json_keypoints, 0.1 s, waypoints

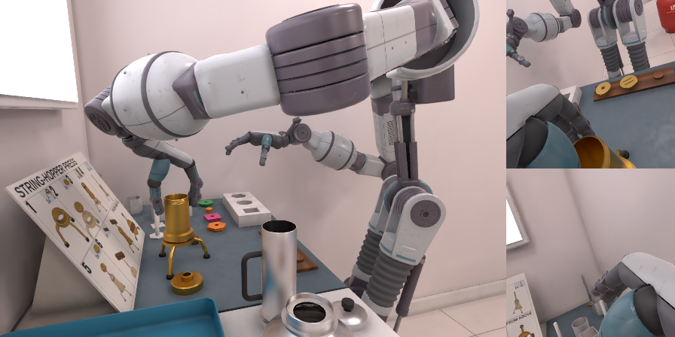R 473 -80 1029, 38 76 -52, 92 -25 30, 119, tips 21 -14 152, 30 130 154, 6 130 155. L 561 350 975, -1 1 -100, 59 81 0, 67, tips 22 -14 153, 30 -102 155, 5 -101 155. Base. Camera 261 1010 1192, 16 -97 -19, -99 -17 -1
{"right": {"points": [428.3, -171.6, 1092.2, 409.5, -62.7, 1008.4, 537.5, -97.2, 1050.2], "thumb": [21.3, -13.6, 151.9], "index": [29.9, 129.6, 153.6], "middle": [5.8, 130.3, 154.5]}, "left": {"points": [562.6, 348.4, 1095.3, 587.0, 384.7, 975.4, 535.6, 314.6, 975.2], "thumb": [21.5, -14.2, 153.3], "index": [30.0, -101.6, 155.1], "middle": [5.2, -101.4, 154.7]}, "base": [0.0, 0.0, 0.000]}

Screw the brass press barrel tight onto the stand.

{"right": {"points": [427.4, -171.3, 1093.3, 409.3, -62.0, 1009.8, 537.1, -97.6, 1051.2], "thumb": [21.2, -13.5, 151.9], "index": [30.0, 129.5, 153.6], "middle": [5.7, 130.2, 154.5]}, "left": {"points": [561.5, 352.6, 1095.3, 565.9, 396.6, 975.6, 556.2, 310.1, 975.1], "thumb": [21.5, -13.9, 153.2], "index": [29.9, -101.4, 155.1], "middle": [5.2, -100.6, 154.7]}, "base": [-0.8, 0.0, 0.000]}
